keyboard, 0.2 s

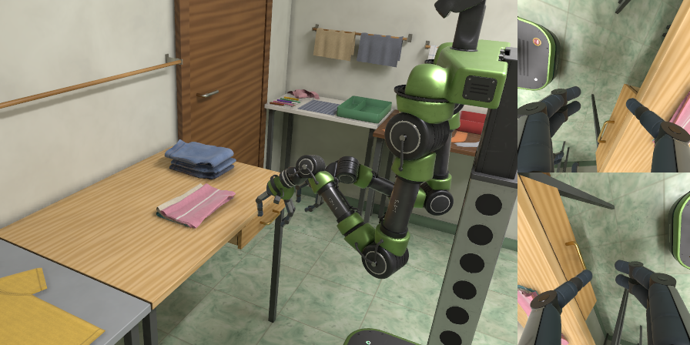R 209 809 1537, -34 92 19, 74 38 -55, 32, tips 0 -25 146, 12 24 147, -12 24 147. L 81 764 1347, -17 98 10, -95 -19 26, 64, tips 0 41 146, 12 -40 147, -12 -40 147. Base. Camera 1631, 2 41 91, 100 -5 0

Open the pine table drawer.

R> a9 f9 w4 i3 q1 j4 L> a28 r6 w1 q1
